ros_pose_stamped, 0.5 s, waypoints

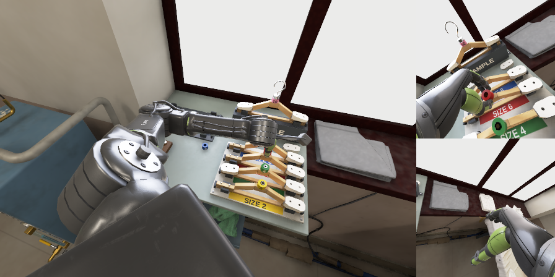R 579 -114 399, 0 0 -100, 100 0 0, 96, tips 15 -12 123, 21 106 124, 4 106 125, -13 107 122, -28 104 102. L 487 273 117, 12 -11 -99, -81 -58 -3, 20, tips 15 -29 124, 24 -63 126, 7 -65 125, -10 -43 56, -22 -42 51. Base. Head 54 48. Camera 70 65 640, 39 54 -74, 81 -59 0
right_pose: {position: {x: 0.5794, y: -0.1137, z: 0.3986}, orientation: {x: -0.707, y: -0.707, z: 0.002, w: 0.000}}
right_gripper: {position: 0.0960}
right_thumb: {thumb_x: 0.0149, thumb_y: -0.0120, thumb_z: 0.1231}
right_index: {index_x: 0.0211, index_y: 0.1056, index_z: 0.1242}
right_middle: {middle_x: 0.0039, middle_y: 0.1063, middle_z: 0.1253}
right_ring: {ring_x: -0.0125, ring_y: 0.1067, ring_z: 0.1216}
right_little: {little_x: -0.0282, little_y: 0.1044, little_z: 0.1022}
left_pose: {position: {x: 0.4866, y: 0.2728, z: 0.1170}, orientation: {x: 0.886, y: -0.457, z: 0.077, w: 0.024}}
left_gripper: {position: 0.0202}
left_thumb: {thumb_x: 0.0147, thumb_y: -0.0287, thumb_z: 0.1240}
left_index: {index_x: 0.0238, index_y: -0.0632, index_z: 0.1256}
left_middle: {middle_x: 0.0066, middle_y: -0.0646, middle_z: 0.1250}
left_ring: {ring_x: -0.0104, ring_y: -0.0435, ring_z: 0.0557}
left_little: {little_x: -0.0221, little_y: -0.0422, little_z: 0.0509}
base: {forward: 0.0000, left: 0.0000, turn_left: 0.000}
head: {pan: 0.944, tilt: 0.833}

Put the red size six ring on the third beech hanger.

right_pose: {position: {x: 0.5788, y: -0.1136, z: 0.3989}, orientation: {x: -0.707, y: -0.707, z: 0.002, w: 0.000}}
left_pose: {position: {x: 0.4868, y: 0.2713, z: 0.1065}, orientation: {x: 0.888, y: -0.459, z: 0.025, w: -0.002}}
left_gripper: {position: 0.0047}
left_thumb: {thumb_x: 0.0148, thumb_y: -0.0368, thumb_z: 0.1220}
left_index: {index_x: 0.0230, index_y: -0.0592, index_z: 0.1245}
left_middle: {middle_x: 0.0065, middle_y: -0.0598, middle_z: 0.1232}
left_ring: {ring_x: -0.0106, ring_y: -0.0437, ring_z: 0.0554}
left_little: {little_x: -0.0216, little_y: -0.0422, little_z: 0.0510}
base: {forward: 0.0002, left: 0.0000, turn_left: 0.000}
